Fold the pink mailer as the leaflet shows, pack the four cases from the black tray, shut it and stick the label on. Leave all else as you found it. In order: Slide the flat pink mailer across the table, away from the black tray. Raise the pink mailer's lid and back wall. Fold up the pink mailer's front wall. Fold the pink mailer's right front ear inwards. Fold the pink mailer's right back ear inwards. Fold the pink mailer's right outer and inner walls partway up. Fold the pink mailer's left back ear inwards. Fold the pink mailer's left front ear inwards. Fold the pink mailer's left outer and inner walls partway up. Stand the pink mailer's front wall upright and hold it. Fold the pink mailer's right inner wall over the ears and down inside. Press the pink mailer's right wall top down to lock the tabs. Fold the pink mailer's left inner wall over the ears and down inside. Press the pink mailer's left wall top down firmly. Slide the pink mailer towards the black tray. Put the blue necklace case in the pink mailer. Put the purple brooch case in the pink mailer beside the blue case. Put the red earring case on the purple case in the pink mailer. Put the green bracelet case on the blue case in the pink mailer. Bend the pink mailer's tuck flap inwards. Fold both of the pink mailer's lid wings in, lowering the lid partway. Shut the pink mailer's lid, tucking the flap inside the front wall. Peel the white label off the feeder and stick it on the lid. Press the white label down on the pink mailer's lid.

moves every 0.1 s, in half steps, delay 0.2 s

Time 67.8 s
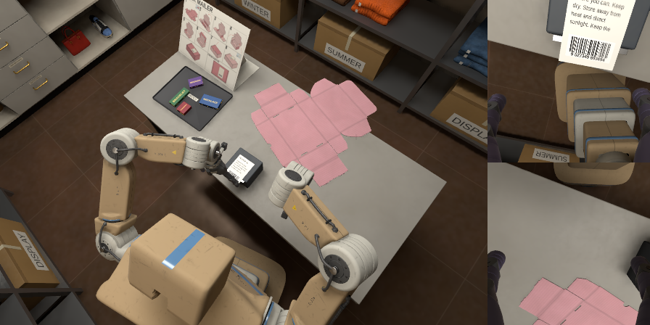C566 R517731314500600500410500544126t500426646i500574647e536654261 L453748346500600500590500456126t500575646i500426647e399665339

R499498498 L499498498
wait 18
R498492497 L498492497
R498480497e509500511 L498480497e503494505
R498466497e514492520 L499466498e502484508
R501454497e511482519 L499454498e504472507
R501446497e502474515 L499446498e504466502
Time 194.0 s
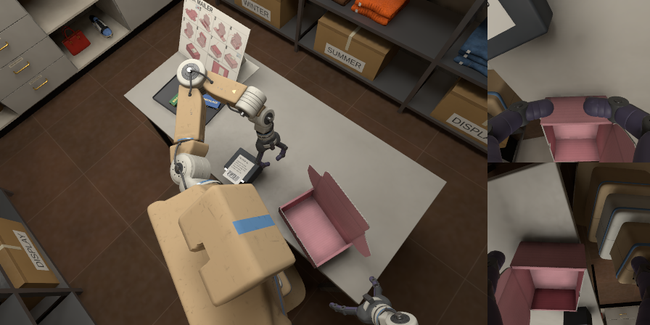C566 R559744246482593533413500451126t500426646i500574647e566672169 L504748359516594470588500548028t500522631i500478632e443673401

Lt500537506i500464506
Lt500522500i500475500
Lt500513498
Li500494499
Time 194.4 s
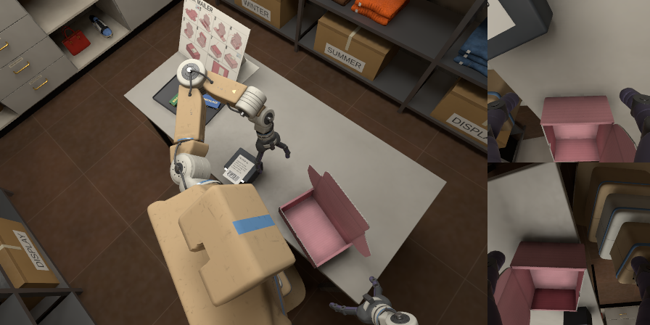C566 R559744246482593533413500451126t500426646i500574647e566672169 L504748359516594470588500548114t500566648i500435648e443673401

hold
Lt500501500
B500502501
B499509505
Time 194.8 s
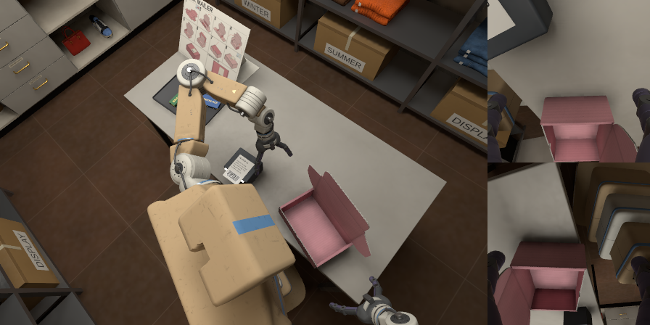C566 R559744246482593533413500451126t500426646i500574647e566672169 L504748359516594470588500548126t500575646i500426647e443673401

B498519510
L495498502 B497529515
B496538520
B495547525
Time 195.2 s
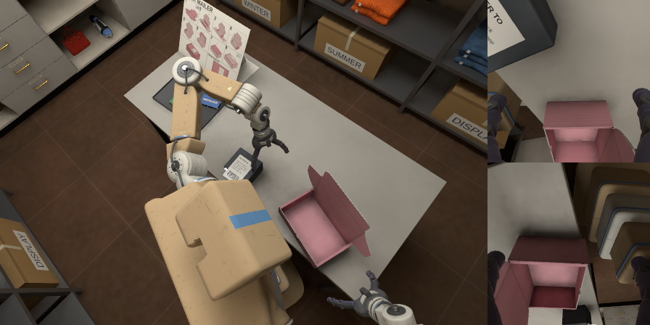C566 R557744252481593533414500450126t500426646i500574647e566672174 L500748363517594470587500550126t500575646i500426647e439673404

B494554528
B494559531
B493562533
B492566535
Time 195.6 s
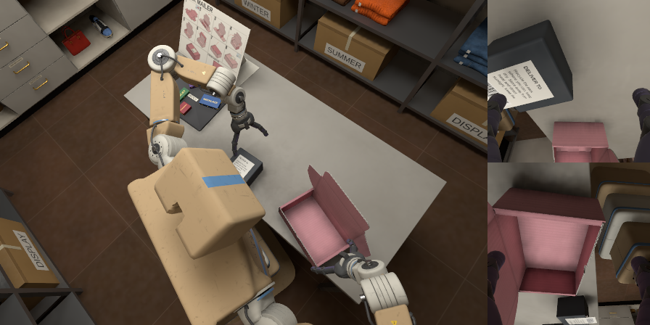C566 R545744277479593531418500443126t500426646i500574647e561672197 L480748383519594471583500556126t500575646i500426647e418673418

B492568535
B492567535
B493564534
B493560532
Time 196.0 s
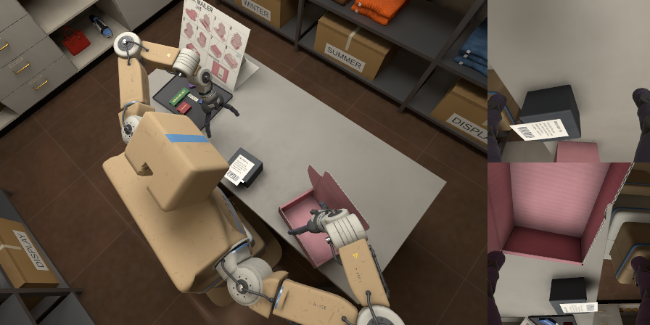C566 R527744308476593529424500435126t500426646i500574647e551672230 L451748407522594474576500565126t500575646i500426647e387673435

B494555529
B494548525
B495540521
B497530516
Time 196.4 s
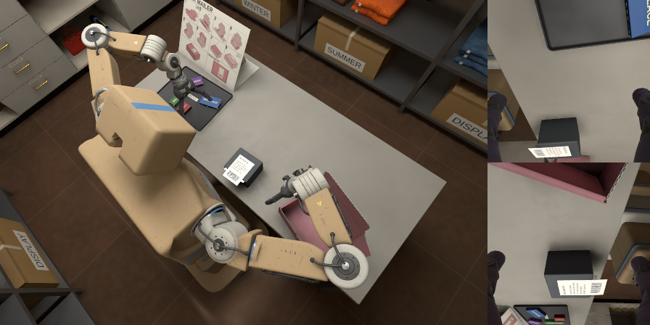C566 R508744335473593526430500428126t500426646i500574647e539672260 L423748426524594476570500571126t500575646i500426647e356673448

B498521512
B499511506
hold
hold
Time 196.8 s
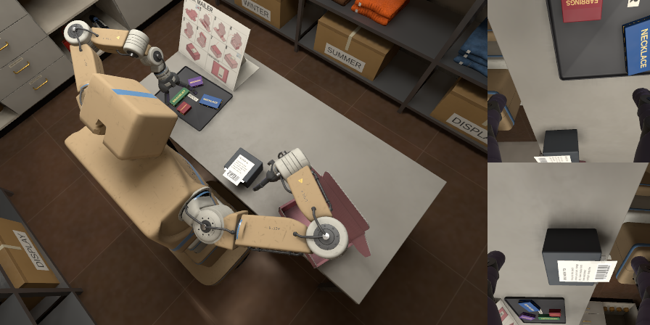C566 R499744346472593525434500425126t500426646i500574647e531672275 L409748434525594477567500574126t500575646i500426647e339672453

hold
hold
R500498497t500501501i500499500 Lt500499500i500501500
R515502483496506496500t500513501i500488500 Lt500488500i500512500
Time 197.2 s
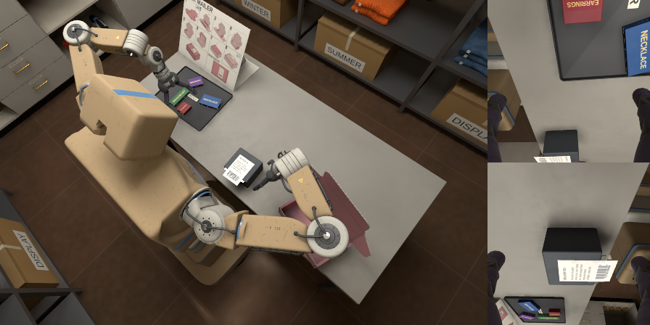C566 R499744346472593525434500425126t500426646i500574647e531672276 L409748434525594477567500574126t500575646i500426647e338672454

R533506468490512493500t500513500 Lt500488500
R541508464489514491500i500489499 Lt500489500i500511500
R542508463489514491500t500506499i500490499 Lt500493499i500510499
R541508464489512491500t500505500i500489500 Lt500494500i500511500
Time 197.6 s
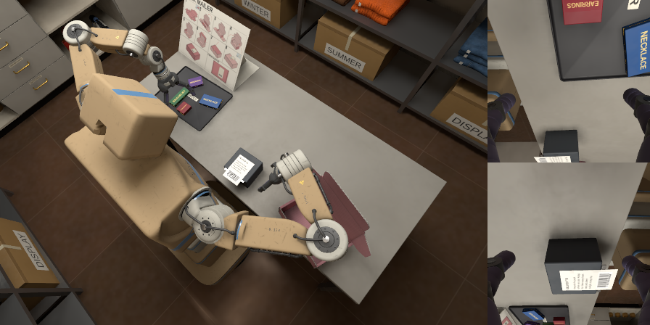C566 R504745342476595522430499429109t500438646i500563647e531672274 L409748434525594477567500574110t500564646i500437647e338673454

R541508464489514491500t500506500i500488500 Lt500495500i500511500
R539508463489514491500t500506500i500488500e495492489 Lt500494500i500505500
R539508463489514491500t500507500i500488500 Lt500493500i500504500
R541508464488514490500t500507500i500495500 Lt500498500i500501500
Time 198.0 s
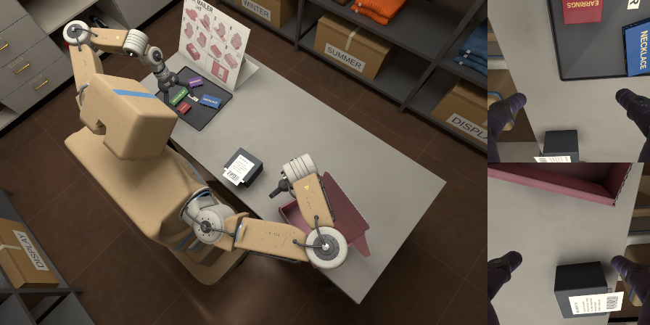C566 R513748334484597517423498437090t500444646i500551647e530673270 L409748434525594477567500574091t500557646i500449647e338673454

R541508464488512490500t500508500i500495500 Lt500496501i500514500
R541508464488512490500t500508500i500497500 Lt500499500i500502500
R539510466489514491500t500500501i500499500 Lt500497500
R535520470492512491500t500504500i500487499 Lt500498499
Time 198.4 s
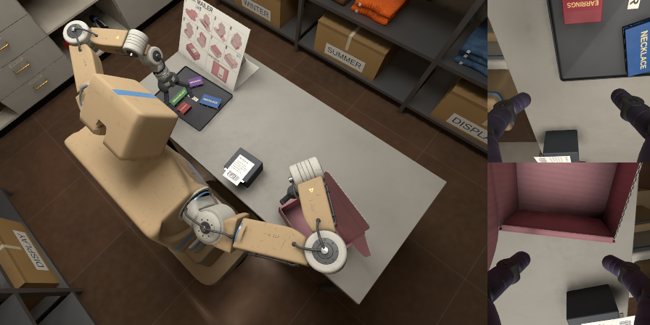C566 R523750326492599509417499445073t500453646i500542647e529673268 L409748434525594477567500574079t500551647i500456647e338673454

R526530475492510491500t500502500i500499500
R513542488
R501550499t500503500 Li500499500
R496554504
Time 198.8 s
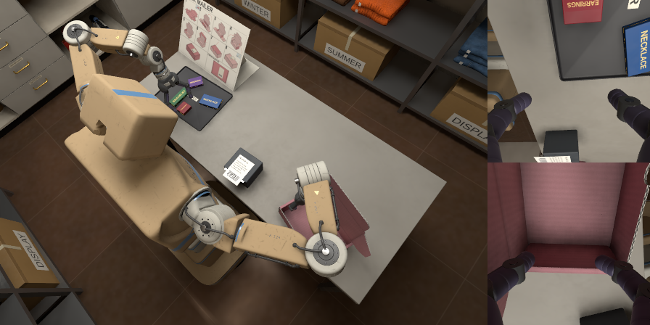C566 R530756321498600503412500452062t500457646i500536646e529675267 L409748434525594477567500574079t500549646i500453647e338673454

R494552508
R493554510e509512521
R491548508
R494528505
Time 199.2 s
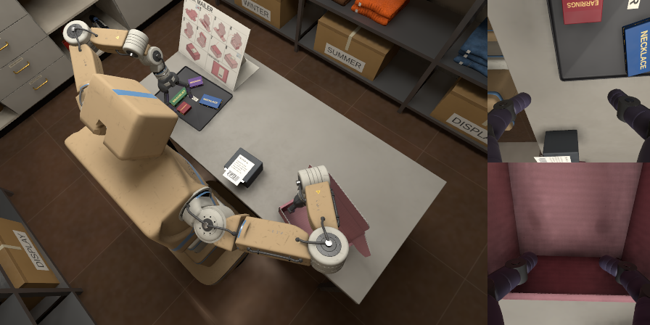C566 R529768322498600503412500452064t500459646i500540647e531680270 L409748434525594477567500575080t500549646i500452647e338673454

hold
R499498499
hold
hold
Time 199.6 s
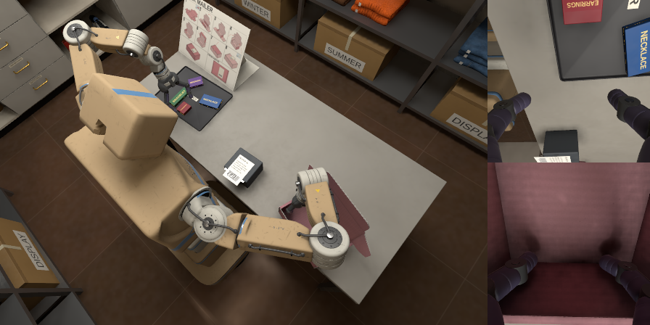C566 R529774323498600503412500452064t500459646i500540647e532681273 L409748434525594477567500574080t500549646i500452647e338672454

hold
R497496500
R497496503
R499496501
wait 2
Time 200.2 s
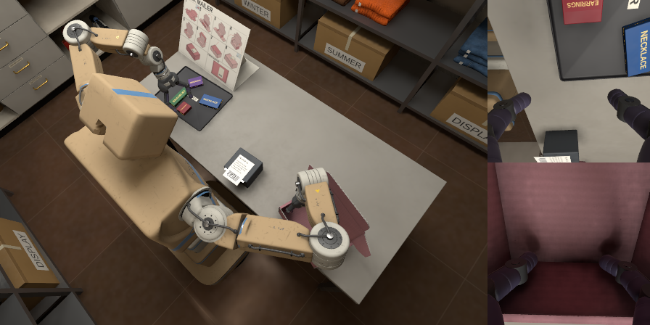C566 R529774323498600503412500452064t500459646i500540647e532681273 L409748434525594477567500574080t500549646i500452647e338672454

hold
R498500530500510500500
R501500562500520500500
R510500587504528502500
R517498597508532503500
